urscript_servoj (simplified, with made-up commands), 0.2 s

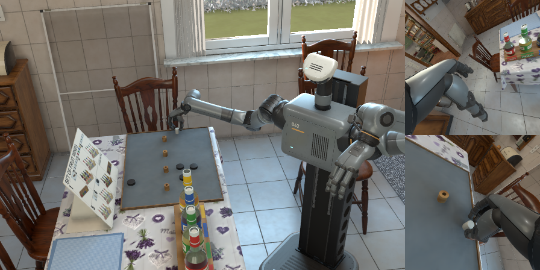R joints -30 38 66 80 38 -66 7, 62 -844 41, -1 1 -100, 33 -95 -1, 27, tips 17 24 124, 25 68 125, 6 68 125, -13 40 67. L joints 57 114 -16 123 114 -78 32, 461 298 459, 1 -1 -100, -99 17 -1, 96, tips 17 13 122, 29 -106 123, 6 -107 125, -18 -107 121. Torso joints 587. Base. Camera 1533 725 1321, -62 -58 -53, -66 75 -4
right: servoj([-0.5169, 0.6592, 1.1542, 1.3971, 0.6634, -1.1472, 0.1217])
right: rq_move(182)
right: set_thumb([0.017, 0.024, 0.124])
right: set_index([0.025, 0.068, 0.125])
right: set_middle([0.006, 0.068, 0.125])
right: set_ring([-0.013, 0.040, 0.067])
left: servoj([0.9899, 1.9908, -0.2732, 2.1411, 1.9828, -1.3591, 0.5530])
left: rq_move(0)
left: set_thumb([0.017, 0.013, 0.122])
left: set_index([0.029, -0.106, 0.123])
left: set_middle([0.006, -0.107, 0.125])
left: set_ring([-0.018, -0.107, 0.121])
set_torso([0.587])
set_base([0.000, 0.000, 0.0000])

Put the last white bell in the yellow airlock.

right: servoj([-0.5127, 0.6556, 1.1494, 1.3888, 0.6608, -1.1367, 0.1191])
right: rq_move(229)
right: set_thumb([0.017, 0.034, 0.124])
right: set_index([0.025, 0.061, 0.125])
right: set_middle([0.006, 0.060, 0.124])
right: set_ring([-0.013, 0.040, 0.066])
set_base([0.000, 0.000, 0.0002])
